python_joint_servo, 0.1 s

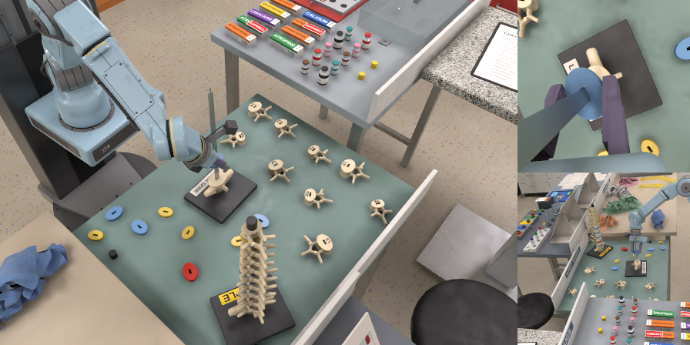R joints 24 34 18 98 18 61 57, 601 -2 141, 15 57 -81, 97 -26 0, 34. Torso joints 386. Base. Camera 1070 -514 967, -35 51 -78, 81 59 2
arm.servo_j([0.426, 0.591, 0.306, 1.703, 0.314, 1.057, 0.990])
arm.gripper.move(0.034)
torso.move(0.386)
base.move(0.000, 0.000, 0.000)

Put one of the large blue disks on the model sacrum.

arm.servo_j([0.433, 0.652, 0.316, 1.741, 0.363, 0.956, 0.959])
arm.gripper.move(0.000)
torso.move(0.384)
